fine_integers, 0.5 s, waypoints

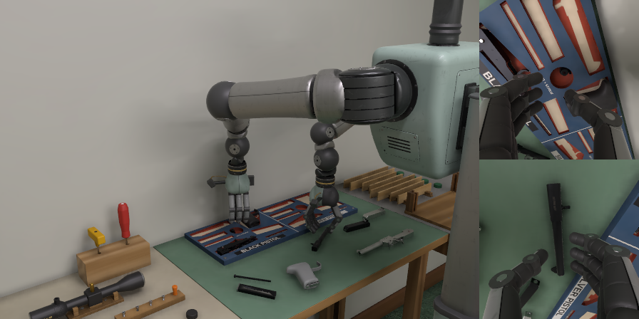R 409 -34 43, 0 0 -100, 89 46 0, 30, tips 0 -25 145, 23 22 146, 0 23 146, -23 23 146. L 597 168 78, 2 -1 -100, 87 -50 2, 30, tips 0 17 145, 23 -31 146, 0 -31 146, -23 -30 146. Base. Camera -533 1021 739, 75 -58 -32, -61 -79 0
40917,-3399,4317,16284,26847,-74,2967,0,-2474,14489,2303,2250,14644,0,2264,14630,-2303,2272,14632,59736,16803,7774,27094,15649,159,3021,0,1668,14494,2303,-3072,14643,0,-3124,14639,-2303,-3036,14614,0,0,0

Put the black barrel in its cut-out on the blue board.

40732,-3034,3549,16283,26847,-78,3008,0,-2412,14466,2303,2346,14672,0,2359,14659,-2303,2370,14660,59734,16805,7775,27097,15650,158,3003,0,1590,14494,2303,-3091,14640,0,-3078,14632,-2303,-3050,14607,-2,-2,2
